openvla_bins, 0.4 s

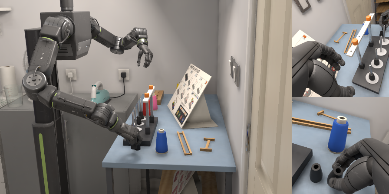R -51 188 1412, 15 72 68, 97 3 -24, 16, tips 12 23 104, 20 50 105, 5 53 105, -8 35 49, -18 34 44. L -19 -175 1822, -23 97 2, -67 -17 72, 40, tips 13 -13 104, 20 -66 105, 6 -65 106, -8 -34 55, -18 -32 50. Base. Camera 1449, -3 -97 -25

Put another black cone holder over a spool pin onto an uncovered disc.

100 96 98 126 129 130 3 128 128 128 128 128 128 128 128 128 128 128 128 128 128 128 128 128 128 128 128 128 125 128 128 128 128 128 128 128 128 128 128 128 128 128 128 128 128 128 128
